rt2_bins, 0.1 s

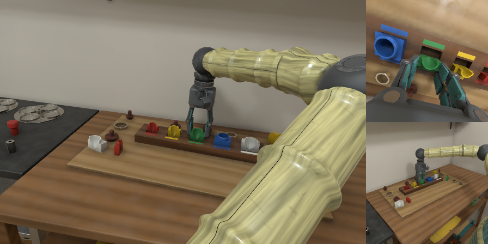R 829 -252 65, -1 0 -100, 4 100 0, 47. Base. Camera 15 -314 461, 90 13 -42, 18 -98 7

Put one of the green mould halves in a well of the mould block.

0 128 128 127 128 128 128 161 128 128 128
